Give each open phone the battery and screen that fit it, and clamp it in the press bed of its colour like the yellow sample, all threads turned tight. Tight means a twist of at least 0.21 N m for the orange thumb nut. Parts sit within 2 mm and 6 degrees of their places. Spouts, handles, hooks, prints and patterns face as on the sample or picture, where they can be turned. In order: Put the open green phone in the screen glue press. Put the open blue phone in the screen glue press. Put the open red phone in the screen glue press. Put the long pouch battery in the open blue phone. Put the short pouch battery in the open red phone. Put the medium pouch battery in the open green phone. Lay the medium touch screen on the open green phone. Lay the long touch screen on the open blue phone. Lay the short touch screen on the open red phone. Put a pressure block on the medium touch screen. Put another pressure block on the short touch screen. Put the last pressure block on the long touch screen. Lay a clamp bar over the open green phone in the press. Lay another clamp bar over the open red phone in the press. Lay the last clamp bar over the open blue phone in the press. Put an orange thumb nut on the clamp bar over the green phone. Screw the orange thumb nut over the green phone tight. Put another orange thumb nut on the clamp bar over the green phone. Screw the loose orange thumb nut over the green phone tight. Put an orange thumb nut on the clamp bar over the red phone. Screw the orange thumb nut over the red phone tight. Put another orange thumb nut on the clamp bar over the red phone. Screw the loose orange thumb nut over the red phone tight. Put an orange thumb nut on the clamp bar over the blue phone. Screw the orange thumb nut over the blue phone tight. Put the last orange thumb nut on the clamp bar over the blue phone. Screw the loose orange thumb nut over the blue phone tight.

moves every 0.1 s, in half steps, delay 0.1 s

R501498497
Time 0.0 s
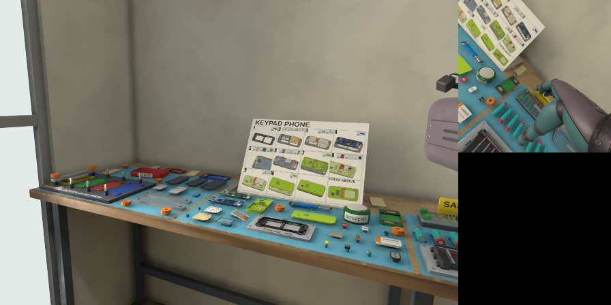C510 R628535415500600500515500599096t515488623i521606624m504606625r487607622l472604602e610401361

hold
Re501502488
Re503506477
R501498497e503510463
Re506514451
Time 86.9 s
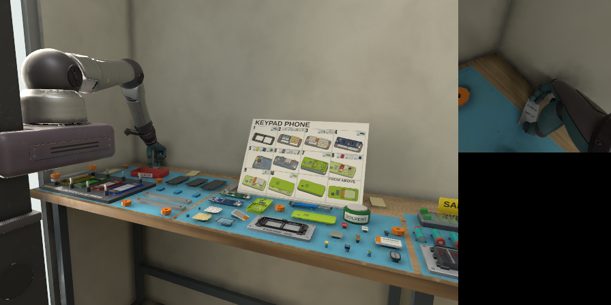C510 R404582600500600500525500597045t515511625i524570626m506572625r490540566l478539559e411481498

Rt500506499i499498499m500498499
Rt501511499i499496498m500495499r500500498l501500498
Rt501516498i499494498m500493498r500500497
Rr500500497l501500497
Rr500500497
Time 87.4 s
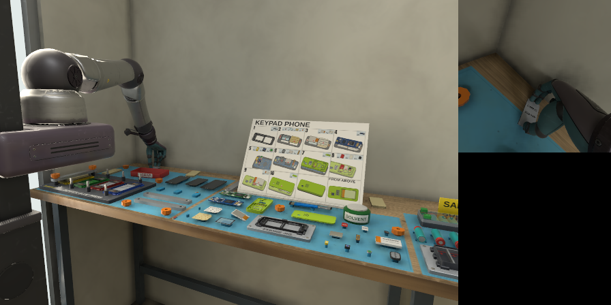C510 R403582600500600500525500597044t514511624i524569625m506572625r490540564l479539558e411481498

Rr500500497l501500498
Rr500500497l500500498
hold
R500498496r500501497l500500498
R500492496
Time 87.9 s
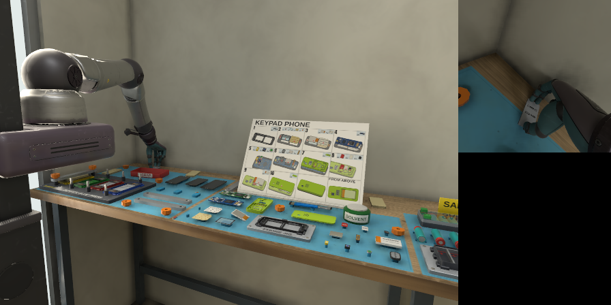C510 R403582600500600500525500597044t514511624i524569625m506572625r490540560l479539555e411481498

R500480496r500501498l500501498
R501464497
R498438490
R490412478r499501499l500501499e510422484
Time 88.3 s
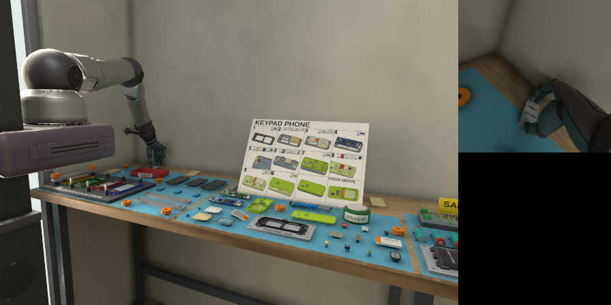C510 R403580599500600500525500597044t514511624i524569625m506572625r490541557l479540552e411480498

R477402453
R461408423500504500500
R445434393500508500500r500501499l500501499
R436460373498512501500
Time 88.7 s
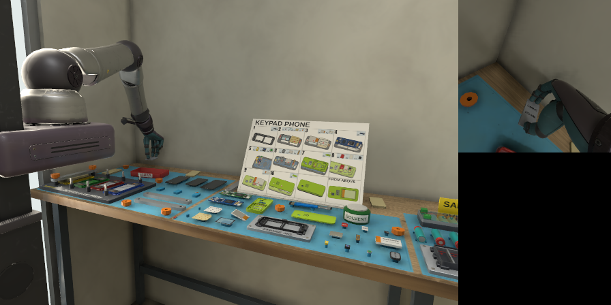C510 R401567594500600501525499597044t514511624i524569625m506572625r490542557l478541552e410465495

R433482363498514501500
R434492359498514501500e372414446
R433496357500516500500e364428439
R431496358500516500500e362442433
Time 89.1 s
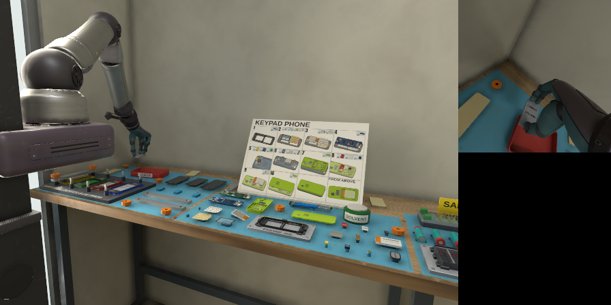C510 R390563575500600500531500595044t514511624i524569625m506572625r490543556l478542551e394447487

R431498358500516500500
R432498360498514501500
R431500358498512501500
R432498360
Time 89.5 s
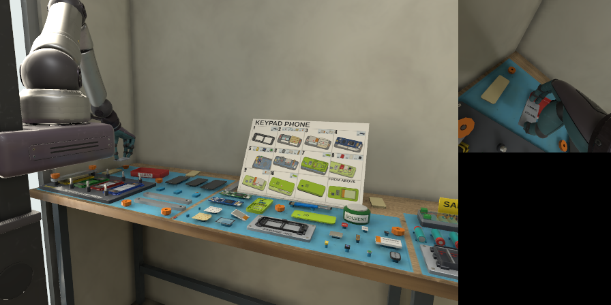C510 R379562554500600500538500592044t514511624i524569625m506572625r490543556l478542551e372438476

R431504358e400480411
R432512360e412486417
R439528376e425502435
R454548404e438522465
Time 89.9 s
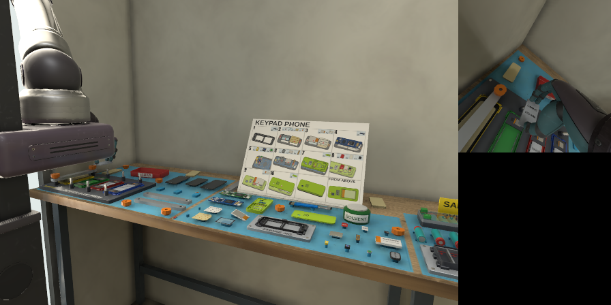C510 R368563533500600500541500591044t514511624i524569625m506572625r490543556l478542551e356434463

R471556436e458534495
R486552465500500500500e481534515
R494538483e497524521
hold
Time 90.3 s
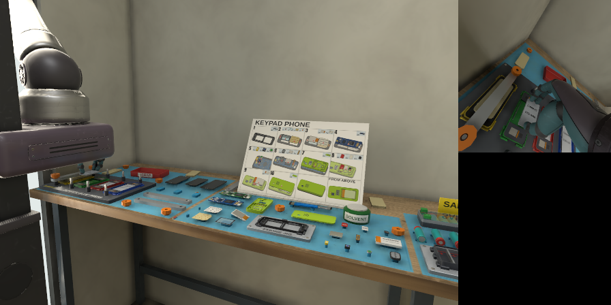C510 R362570521500600500541500591044t514511624i524569625m506572625r490543556l478542551e348438459

hold
R501502497
hold
hold
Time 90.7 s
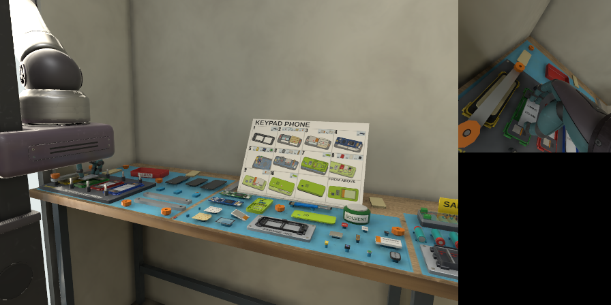C510 R362573520500600500541500591044t514511624i524569625m506572625r490543556l478542551e349439461

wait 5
R503498503500502500500
R503500507500506500500
R505500511500508500500
R505500511500508500500
R505500506
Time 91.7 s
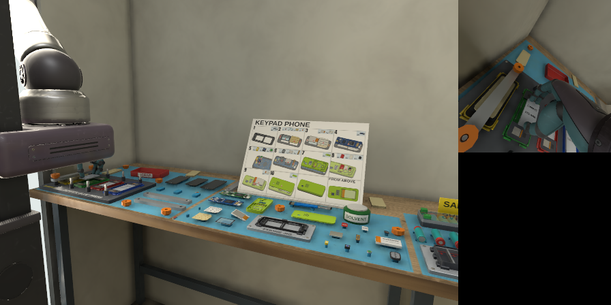C510 R362573521500600500543500590044t514511624i524569625m506572625r490543556l478542551e348440461

hold
hold
hold
hold
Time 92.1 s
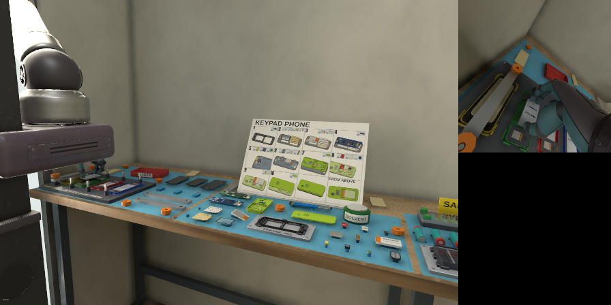C510 R363573523500600500545500589044t514511624i524569625m506572625r490543556l478542551e348440462

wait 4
R501504497
R501512497
R502520499
R502524499
R502520499
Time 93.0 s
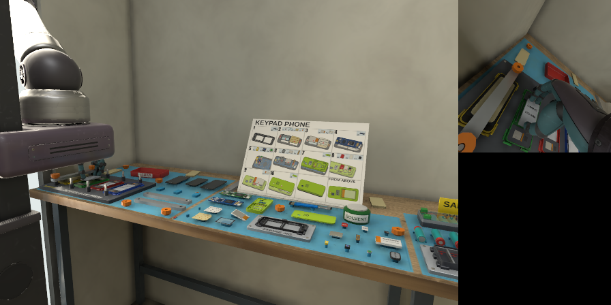C510 R363575523500600500545500589044t514511624i524569625m506572625r490543556l478542551e347442462

R501516497
hold
R501504497
hold
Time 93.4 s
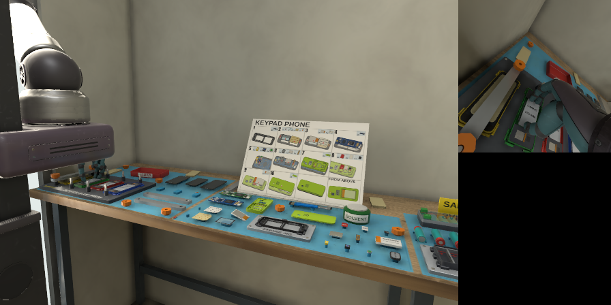C510 R363578523500600500545500589044t514511624i524569625m506572625r490543556l478542551e347444464

hold
hold
Rt502514499i499495499m500494498r500500501l500499501
Rt502509500i499502500m500500499r500500503l501498502
Rt502503500i500509500m500507500r500498508l501499505
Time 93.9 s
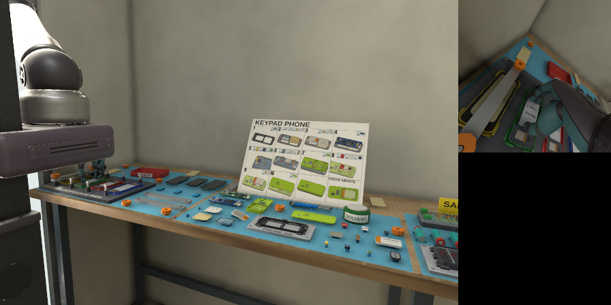C510 R363578523500600500545500589044t514511624i524569625m507572625r490542556l478542551e347444464

Rt501500500i500512500m500509500r500499506l501499505
Ri500513500r500499503l500499503
Ri500506500r500500502l500500502
Ri500501500r500500502l500500502
